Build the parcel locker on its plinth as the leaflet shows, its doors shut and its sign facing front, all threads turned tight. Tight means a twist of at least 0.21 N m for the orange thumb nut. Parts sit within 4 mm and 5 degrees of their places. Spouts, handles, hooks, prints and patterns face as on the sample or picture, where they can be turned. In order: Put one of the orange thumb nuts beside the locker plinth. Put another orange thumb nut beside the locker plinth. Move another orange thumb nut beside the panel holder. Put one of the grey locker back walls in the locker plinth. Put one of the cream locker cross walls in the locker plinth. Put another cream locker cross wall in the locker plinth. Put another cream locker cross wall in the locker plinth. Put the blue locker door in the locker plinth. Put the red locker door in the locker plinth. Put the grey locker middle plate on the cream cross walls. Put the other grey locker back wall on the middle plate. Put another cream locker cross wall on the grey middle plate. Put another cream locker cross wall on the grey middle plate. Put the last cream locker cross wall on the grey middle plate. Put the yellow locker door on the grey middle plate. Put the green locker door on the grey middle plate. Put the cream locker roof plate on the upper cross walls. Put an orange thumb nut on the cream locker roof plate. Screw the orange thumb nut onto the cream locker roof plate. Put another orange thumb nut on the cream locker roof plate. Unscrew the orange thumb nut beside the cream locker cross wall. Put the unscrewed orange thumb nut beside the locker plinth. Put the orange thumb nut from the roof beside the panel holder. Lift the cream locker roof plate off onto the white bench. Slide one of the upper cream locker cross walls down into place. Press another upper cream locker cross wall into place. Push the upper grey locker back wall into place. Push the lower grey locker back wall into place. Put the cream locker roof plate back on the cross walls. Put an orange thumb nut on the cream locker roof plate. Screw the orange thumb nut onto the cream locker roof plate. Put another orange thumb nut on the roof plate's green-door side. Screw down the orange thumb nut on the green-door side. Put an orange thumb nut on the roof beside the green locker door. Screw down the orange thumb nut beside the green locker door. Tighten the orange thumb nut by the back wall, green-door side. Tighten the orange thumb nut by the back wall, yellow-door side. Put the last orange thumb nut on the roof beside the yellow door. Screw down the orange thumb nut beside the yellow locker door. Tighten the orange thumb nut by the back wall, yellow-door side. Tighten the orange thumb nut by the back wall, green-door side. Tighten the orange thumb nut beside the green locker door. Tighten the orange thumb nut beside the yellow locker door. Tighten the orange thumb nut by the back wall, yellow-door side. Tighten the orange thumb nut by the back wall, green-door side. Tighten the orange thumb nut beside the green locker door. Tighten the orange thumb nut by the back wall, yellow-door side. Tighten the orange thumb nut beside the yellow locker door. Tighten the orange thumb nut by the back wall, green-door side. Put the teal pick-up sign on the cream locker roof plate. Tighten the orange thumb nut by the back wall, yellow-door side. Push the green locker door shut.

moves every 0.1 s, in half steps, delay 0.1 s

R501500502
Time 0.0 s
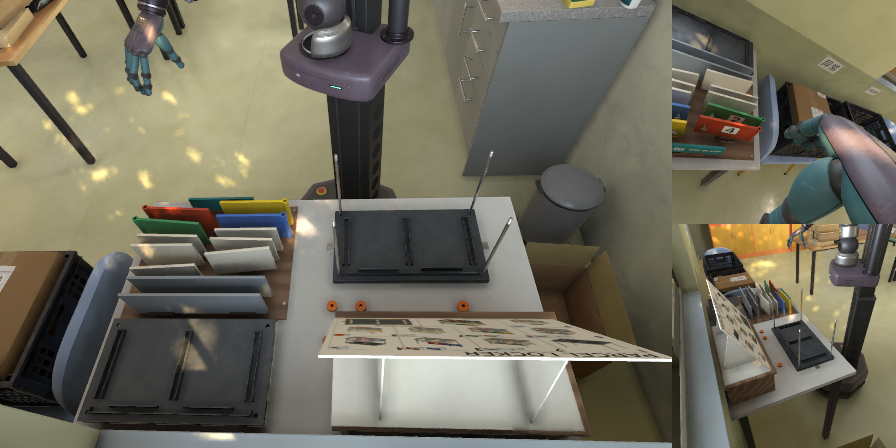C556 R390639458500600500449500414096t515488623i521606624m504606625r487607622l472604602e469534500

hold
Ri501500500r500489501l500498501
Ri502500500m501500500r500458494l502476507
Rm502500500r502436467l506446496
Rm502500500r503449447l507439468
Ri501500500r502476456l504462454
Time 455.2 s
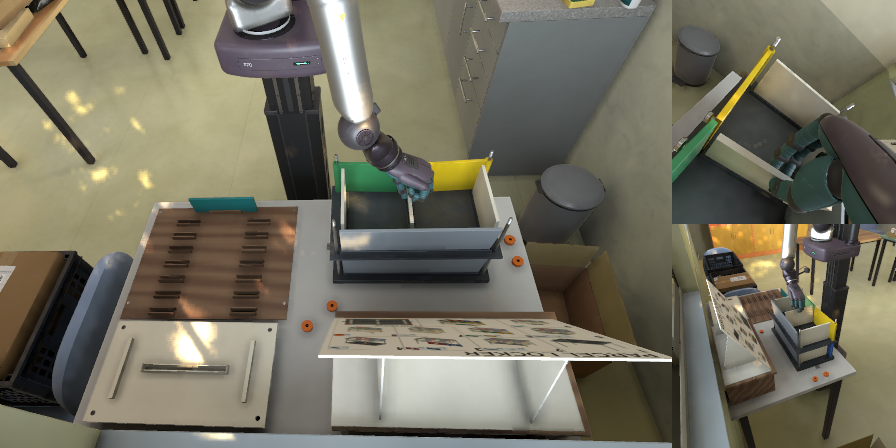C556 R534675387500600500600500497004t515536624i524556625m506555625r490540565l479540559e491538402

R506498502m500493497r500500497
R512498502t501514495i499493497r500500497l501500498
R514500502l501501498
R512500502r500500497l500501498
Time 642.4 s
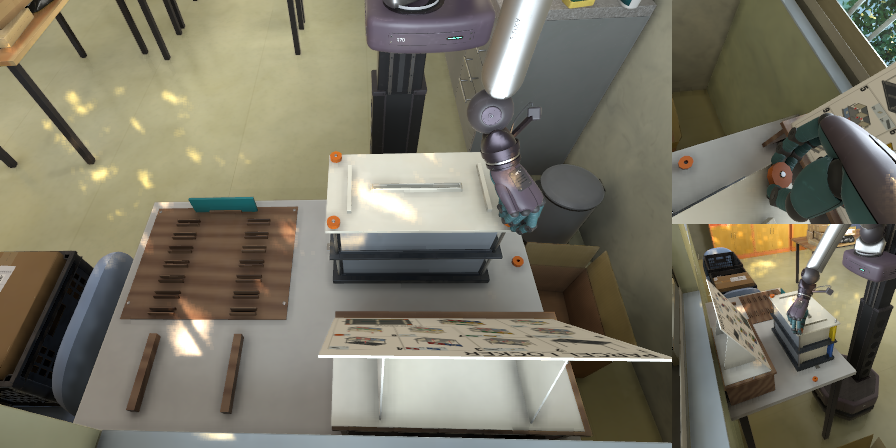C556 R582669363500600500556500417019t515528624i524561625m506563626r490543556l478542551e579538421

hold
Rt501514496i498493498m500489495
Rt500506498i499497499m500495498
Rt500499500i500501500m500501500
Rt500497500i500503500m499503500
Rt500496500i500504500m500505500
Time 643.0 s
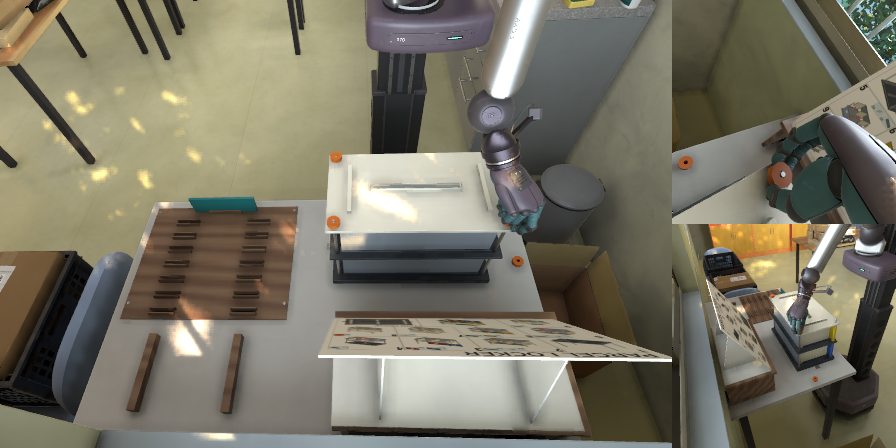C556 R582669363500600500556500417023t515526624i524564625m506565626r490543556l478542551e579538421

Rt500495500i500507500m500507500r500498504l501498502
Rt500498500i500506500m500505499r500499503l501497503
Ri500504500r500498507l500499504
Rm500500499r500500504l500499503
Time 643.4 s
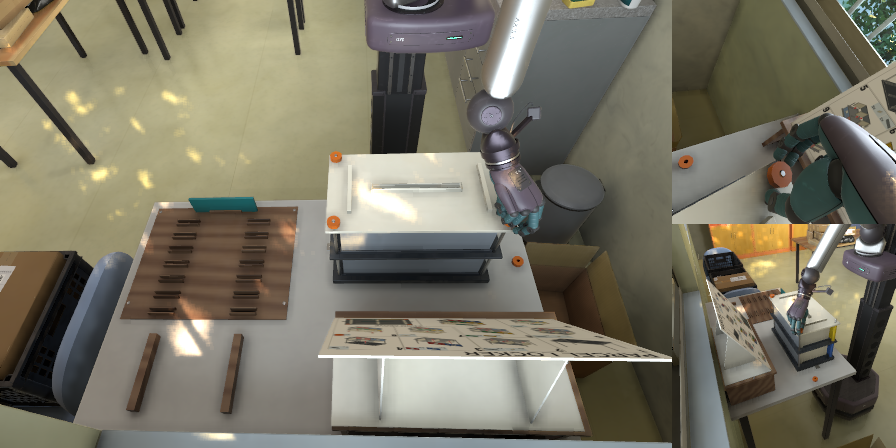C556 R582669363500600500556500417033t514523624i524570625m506571625r490542560l478539554e579538421

R498482504m500499500r500500504
R498462504r500500502l501500502
R506446506r500500502l501500502
R516444506500504500500r500500502
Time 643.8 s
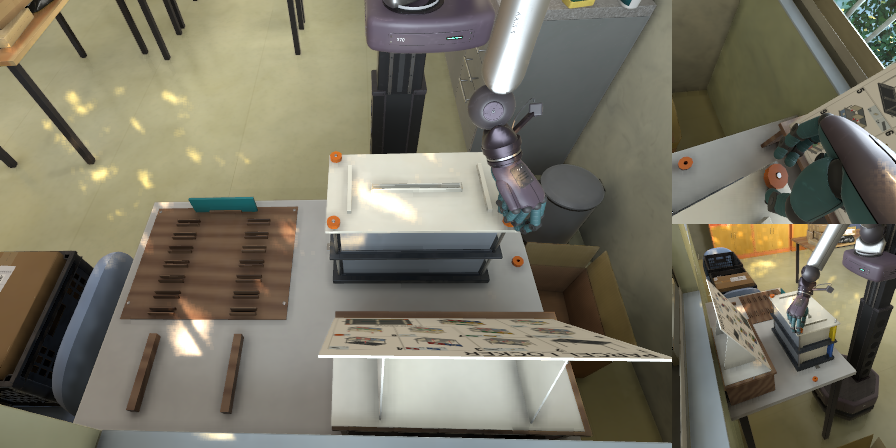C556 R582664364500600500556500417033t515523624i524571625m506570625r490541564l479539557e577534423

R546474509500514500500l500500502
R576516513500526500500r500499501e571518535
R594558518500532500500r500499501l500500502e615560536
R598584520500534502500e635588541
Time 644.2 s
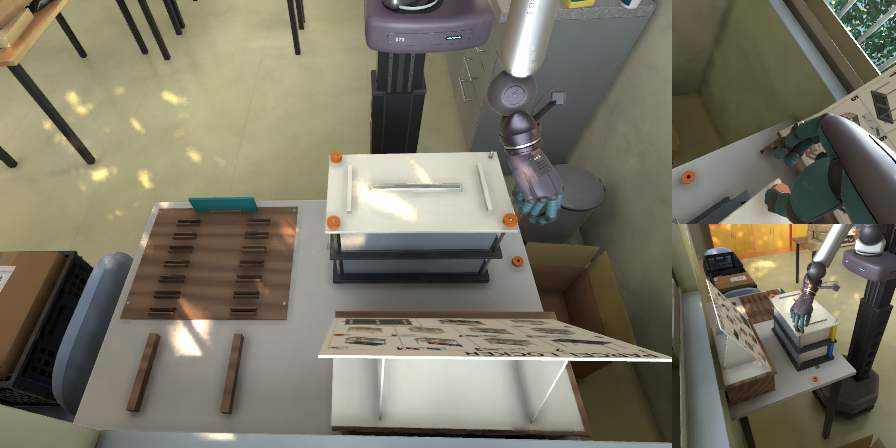C556 R592664365500600500546500411033t515523624i524571625m506570625r490541565l478539559e585535429

R586602520500536502500e637610545
R568614521500538500500
R546626521498540500500
R530632521498542500500
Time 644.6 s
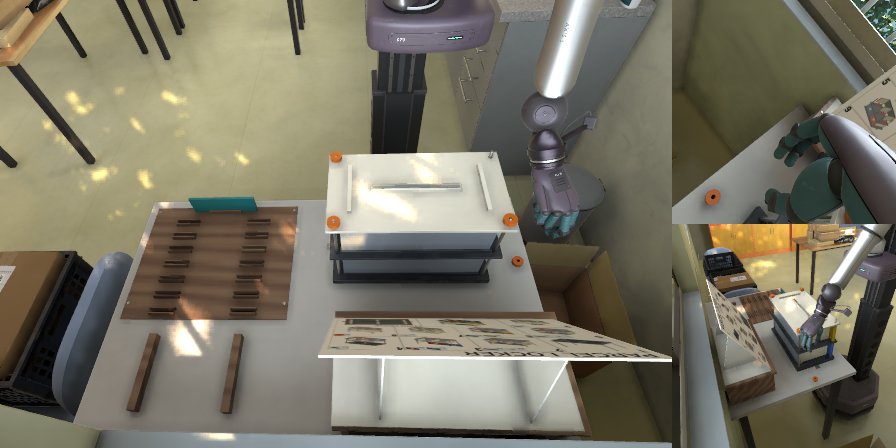C556 R605683368500600501526501403033t515523624i524571625m506570625r490540566l478539560e606554435

R516636520498542500500
R506636518498544500500
R498636518498542500500
R494630516498540500500
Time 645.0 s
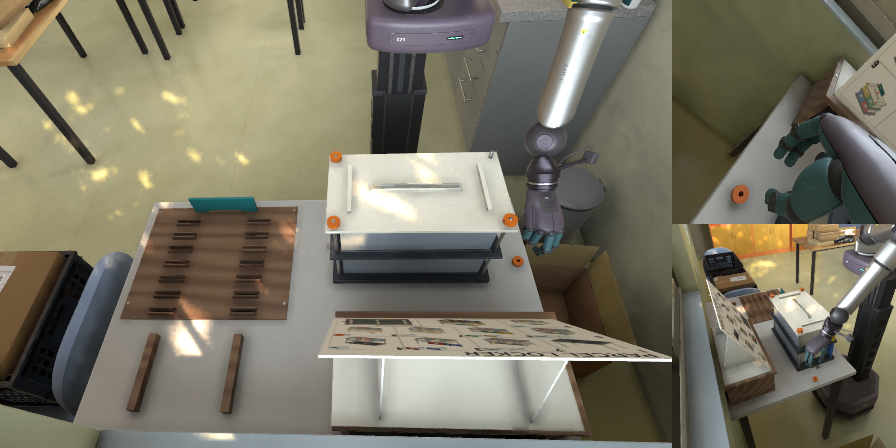C556 R607706371500600500501500400033t515523624i524571625m506570625r490540566l478539560e619580444

R492612514500530500500
R494586508
R496554506
hold
